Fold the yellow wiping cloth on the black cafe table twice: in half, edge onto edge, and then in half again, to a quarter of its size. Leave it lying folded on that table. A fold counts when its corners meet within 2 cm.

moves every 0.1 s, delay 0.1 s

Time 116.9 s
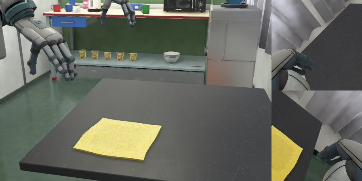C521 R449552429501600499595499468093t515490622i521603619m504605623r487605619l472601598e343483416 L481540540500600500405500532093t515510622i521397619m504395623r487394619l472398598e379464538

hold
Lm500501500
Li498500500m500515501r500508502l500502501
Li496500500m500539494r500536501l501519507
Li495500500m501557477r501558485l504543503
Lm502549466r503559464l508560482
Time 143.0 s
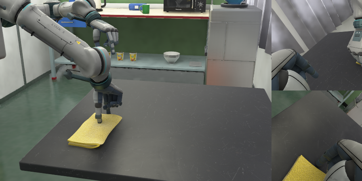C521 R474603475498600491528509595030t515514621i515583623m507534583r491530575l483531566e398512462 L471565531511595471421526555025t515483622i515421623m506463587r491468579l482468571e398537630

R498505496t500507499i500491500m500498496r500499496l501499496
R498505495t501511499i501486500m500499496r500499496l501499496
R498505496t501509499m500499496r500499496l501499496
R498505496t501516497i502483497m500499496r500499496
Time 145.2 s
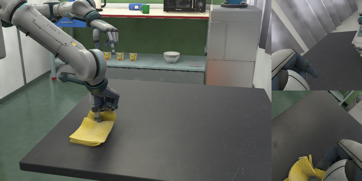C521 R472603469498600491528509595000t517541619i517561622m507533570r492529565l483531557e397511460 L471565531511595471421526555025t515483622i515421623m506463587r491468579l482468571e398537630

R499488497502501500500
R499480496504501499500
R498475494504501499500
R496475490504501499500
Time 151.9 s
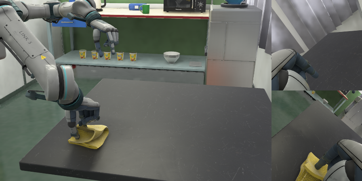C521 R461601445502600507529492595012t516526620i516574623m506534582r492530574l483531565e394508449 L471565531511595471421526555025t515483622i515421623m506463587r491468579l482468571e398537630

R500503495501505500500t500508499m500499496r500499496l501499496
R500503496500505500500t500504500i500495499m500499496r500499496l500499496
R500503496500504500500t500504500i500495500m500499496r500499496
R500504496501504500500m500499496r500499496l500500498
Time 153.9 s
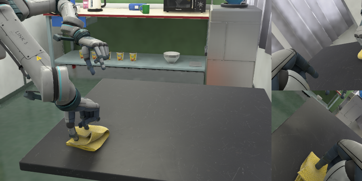C521 R461601444503600508534491594025t515517621i515578623m506536587r491531578l482532570e394507449 L463578507526588461433546558025t515483622i515421623m506463587r491468579l482468571e412526622

R499503502500498501500t500497501 L489523470495504493500
Rt501508499i501494500m500499497r500499497l501500499 L491523474495503493500
R500503500500499500500t501512499i501490501m500498496r500499496l502499496 L493521481496502494500e518513483
Rt501508499i501493500m500498496r500499496 L494517487497502496500e512511488
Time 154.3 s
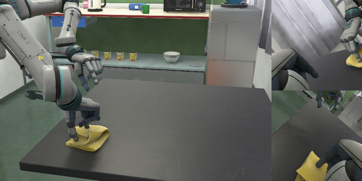C521 R461601445503600508533492594025t515518621i515579623m506536585r491531577l482532569e394508449 L460586496531583454439554558025t515483622i515421623m506463587r491468579l482468571e421526614

Rt500503500i500497500m500498496r500499496l501499496 L498509494e506506493
R499502500501500500500t500502500m500498496r500499496l501500497 L500502498499501499500
Rt500501500m500499497r500499496
Ri500499500m500501499l500501500
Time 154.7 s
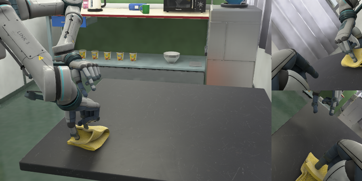C521 R461601445503600508532491594017t515522621i515576623m506533580r492530572l483531563e394508449 L459589494533581452442558558025t515483622i515421623m506463587r491468579l482468571e424529610

R500501500501500500500t500504500i500496500r500500499l500501502
R500497499504499499500i500495500m500500499r500500498l500500501
R499493499507498498500t501508499i501492499m500500498r500500497l501500500
R496492499510498497500t501508499i501491499m500499496r500499496l501500497 L500500500
R493494499512498496500i500494499
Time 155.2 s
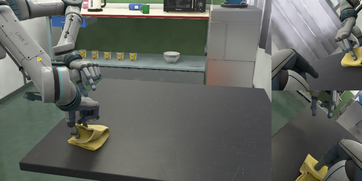C521 R461599445504599513530486594012t515526621i515572623m506534579r492530571l483531564e394508447 L459589494533581452442557558025t515483622i515421623m506463587r491468579l482468571e424529611

R492496499514499496500t499500500i500499500m500500502r500500501l501500502
R494498498512500496500t499494501i499504500m500502505r500500504l500501506
R497500499507500498500t499492502i499506501m500502506r500500505
Rm500503505r499501503l499501505
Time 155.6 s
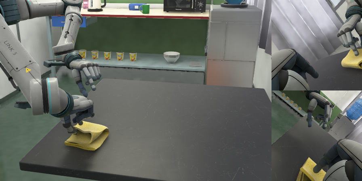C521 R458597445510595531528468591007t515528621i516568622m507534579r492529572l483531564e391510439 L459589494533581452442557558025t515483622i515421623m506463587r491468579l482468571e424529611

Rm500501503r499501503
Rt500498500m500501503
Rr500501502l500501502
Rt500507500i500492500m500501503l500501503
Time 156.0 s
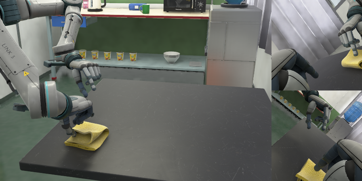C521 R458597445510594533527466590017t515522622i515573623m507536585r491530577l482532569e391511439 L459589494533581452442557558025t515483622i515421623m506463587r491468579l482468571e424529611

Rt500506500
Rt500506500i500493499
Rt501505500i501495500
Rt500504500
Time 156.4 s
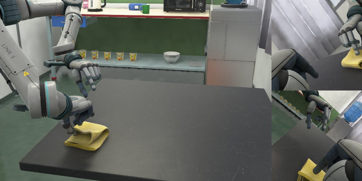C521 R458597445510594533527466590006t515530622i516564622m507537587r491531578l481533571e391511439 L459589494533581452442557558025t515483622i515421623m506463587r491468579l482468571e424529611

Rt500505500i500499500l501500500
Rt500505500i500496500
Rt500505500i500496499
Rt500505500i501495499
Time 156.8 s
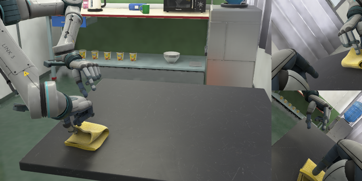C521 R458597445510594533527466590000t515535622i516561622m507537587r491531578l482533570e391511439 L459589494533581452442557558025t515483622i515421623m506463587r491468579l482468571e424529611

Rt500505500
Rt500505500i500499500
Rt500505500i500499500
Rt500506499i500498499
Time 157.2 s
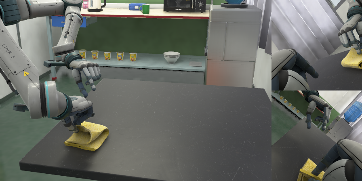C521 R458597445510594533527466590000t515539623i517557621m507537587r491531578l482533570e391511439 L459589494533581452442557558025t515483622i515421623m506463587r491468579l482468571e424529611

Rt500507499i501496499
Ri500498500
Rt500507499i500500501
Rt499508498i500498499
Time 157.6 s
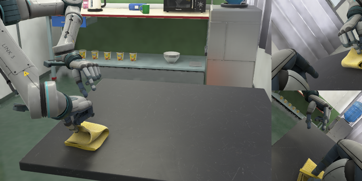C521 R458597445510594533527466590000t516540624i516558621m506538588r491531578l482533570e391511439 L459589494533581452442557558025t515483622i515421623m506463587r491468579l482468571e424529611

Ri501496499
Ri500497499
Rt499504498i500499500
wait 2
Rt500504498i501496499
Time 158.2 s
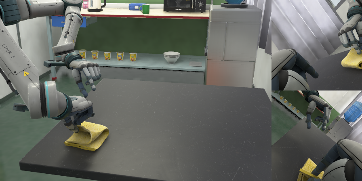C521 R458597445510594533527466590000t515540624i516557621m506538587r491531578l482533570e391511439 L459589494533581452442557558025t515483622i515421623m506463587r491468579l482468571e424529611

hold
Rt500503499
Rt499503499
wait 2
Ri499502500
Rt500509496i500496499m500498499r500500498
Rt501515494i502490497m500498496r500499496l501499496
Rt501518492i502486495
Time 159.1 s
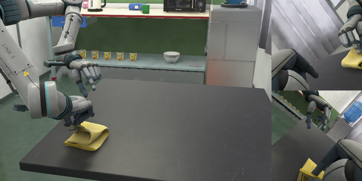C521 R458597445510594533527466590000t516540623i517557621m506537587r491531578l482533570e391511439 L459589494533581452442557558025t515483622i515421623m506463587r491468579l482468571e424529611

Rm500498496r500499496l502499496
Rm500498496r500499496l502500496
Rm500498496r500499496l501500496
Rm500498496r500499496l501499496
Rm500498496r500499496l500499496
R500499499m500498496r500499496l500500496
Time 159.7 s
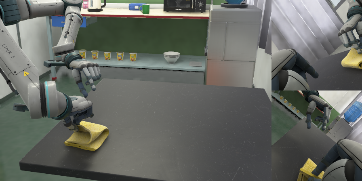C521 R458597445510594533527466590000t516541622i517555621m506536583r492529571l483531562e391511439 L459589494533581452442557558025t515483622i515421623m506463587r491468579l482468571e424529611

R500495498501499499500m500499496r500499496
R501491496502497499500m501499496r500500496l500500498
R501489493502496500500m501499496r500500496
R502490490502496500500m500499496
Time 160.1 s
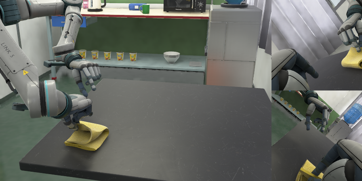C521 R458595444510594534525465590000t516541622i517555621m506535579r492528567l483531558e391511438 L459589494533581452442557558025t515483622i515421623m506463587r491468579l482468571e424529611

R502495487502497500500m500499496r500500497e503514498
R502501486502497500500m500499496e505521498
R502507490502496499500m500499496r500501498e504524496
R502511493502496499500m500499496e502525496
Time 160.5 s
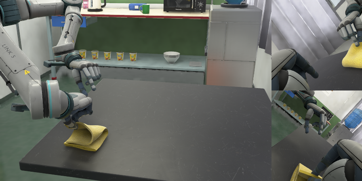C521 R459593439508592537521462590000t516542622i517555621m506534576r492528564l483531557e392517436 L459589494533581452442557558025t515483622i515421623m506463587r491468579l482468571e424529611

R500511495502497500500m500499496e501522497
R500508497501498500500e502516501
R500504499m501499498e501507500
R500502500e500502500
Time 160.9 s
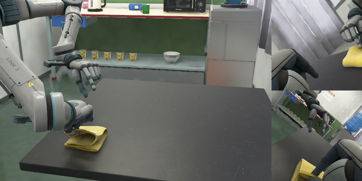C521 R459597437507591540516460590000t516542622i517555621m507533571r492529564l483531557e393526435 L459589494533581452442557558025t515483622i515421623m506463587r491468579l482468571e424529611

hold
hold
R502501498502500499500
R504501496504500499500
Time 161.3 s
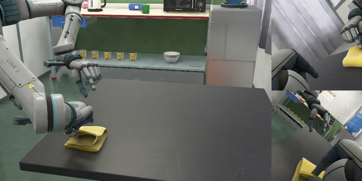C521 R459597437507591540516460590000t516542622i517555621m507533571r492529564l483531557e393526435 L459589494533581452442557558025t515483622i515421623m506463587r491468579l482468571e424529611

R504503494505500499500
R503504495504500499500
R501503497503500500500
hold
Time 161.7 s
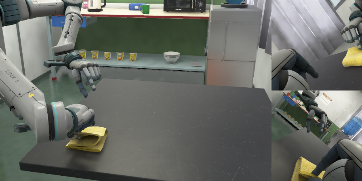C521 R461598435508589545515454588000t516542622i517555621m507533571r492529564l483531557e391536432 L459589494533581452442557558025t515483622i515421623m506463587r491468579l482468571e424529611

hold
hold
R500497502493501501500e510474513
R500495502487502502500t501516493
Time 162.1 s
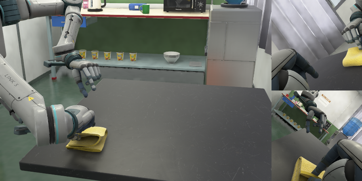C521 R461598435508588547515453587000t516542622i517555621m507533571r492529564l483531557e391538432 L459589494533581452442557558025t515483622i515421623m506463587r491468579l482468571e424529611

R500494501490502501500t500509495i501494498m500500503r500500502l501500502
Rt499494499i499506501m499501506r499501507l500500506
Rt499485500i498514502m499501512r499502512l500501512
Rt499484500i498515502m499503512l500501508
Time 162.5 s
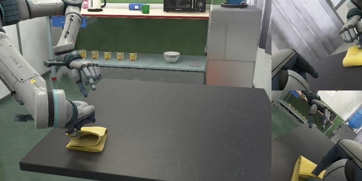C521 R461597435507593535518464592000t515538621i516558621m507533575r492529569l483530561e394526438 L459589494533581452442557558025t515483622i515421623m506463587r491468579l482468571e424529611

Rr500502506l500501504
Rt500496500i500503501m500501503l500501502
Rm500501502l500501504
R500500499
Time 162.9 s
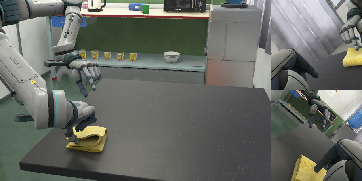C521 R461597435507593535518464592013t514525622i515570623m506536585r492531577l483532567e394527438 L459589494533581452442557558025t515483622i515421623m506463587r491468579l482468571e424529611

hold
hold
hold
R499500494493501502500t501498500i500502500
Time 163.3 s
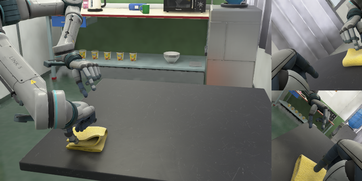C521 R461597435507593535518464592013t515525622i515570623m506536586r492532578l482532570e394527438 L459589494533581452442557558025t515483622i515421623m506463587r491468579l482468571e424529611

R498500487487502503500t501496500i500504500
R498499485485502503500t500496500
R498498486486502503500t500497500i500503500
R498493489489502503500t500497500i500503500
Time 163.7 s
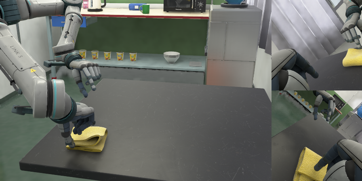C521 R460597429504598518521481596018t515522622i515573623m506537587r492532578l482532570e395522441 L459589494533581452442557558025t515483622i515421623m506463587r491468579l482468571e424529611

R498486493492502502500
R499480498495502501500t500497500i500503500
R500477501498502500500
R501485501
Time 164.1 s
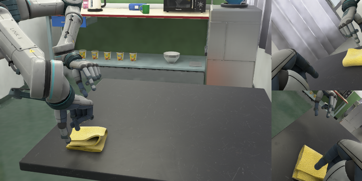C521 R459591426502600508525492597023t515519622i515576623m506537587r492532578l482532570e395514445 L459589494533581452442557558025t515483622i515421623m506463587r491468579l482468571e424529611

hold
R500500500
hold
hold
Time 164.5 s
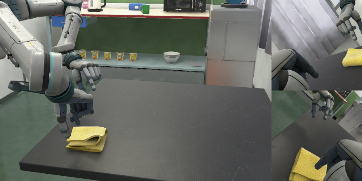C521 R459588426502600508525492596024t515518622i515577623m506537587r492532578l482532570e395511446 L459589494533581452442557558025t515483622i515421623m506463587r491468579l482468571e424529611

hold
hold
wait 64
R498486499501503500500t500495500i500505500 L500493501
R495472497502505500500 L499486502
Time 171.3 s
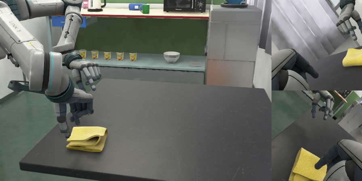C521 R459588427502600508525492596024t515518622i515577623m506537587r492532578l482532570e395511446 L459589494533581452442557558025t515483622i515421623m506463587r491468579l482468571e424529611

R489462493502506499500 L497480504
R482461488502507499500t500498500 L496478507
R477465485502507500500 L497478510
R475471484502506500500 L496480512
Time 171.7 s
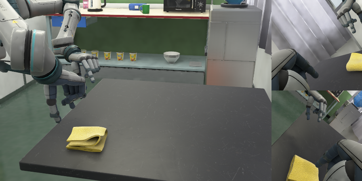C521 R454572423505599511535488593031t515513622i515582623m506537587r492532578l482532570e389497448 L458581496533581452442558558025t515483622i515421623m506463587r491468579l482468571e419527616

R477478485502505500500 L495483513
R481485488501504500500 L495486513
R489493493 L496489512
R496498498500501500500 L498492510
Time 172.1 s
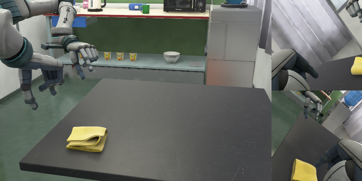C521 R445564417506599512541486590031t515513622i515582623m506537587r492532578l482532570e385491448 L456574501533581452442557558025t515483622i515421623m506463587r491468579l482468571e412528622

R500500500 L499496505
R501500500
hold
hold
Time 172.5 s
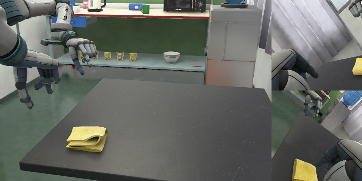C521 R444563417506599512542486590031t515513622i515582623m506537587r492532578l482532570e385490448 L455572504533581452442557558025t515483622i515421623m506463587r491468579l482468571e408530625

hold
hold
hold
hold
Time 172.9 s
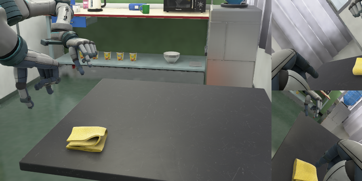C521 R444563417506599512542486590031t515513622i515582623m506537587r492532578l482532570e385490448 L455572504533581452442557558025t515483622i515421623m506463587r491468579l482468571e408530625

hold
hold
hold
hold
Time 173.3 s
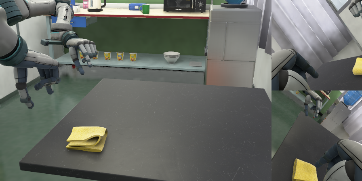C521 R444563417506599512542486590031t515513622i515582623m506537587r492532578l482532570e385490448 L455572503533581452442557558025t515483622i515421623m506463587r491468579l482468571e408530625

done
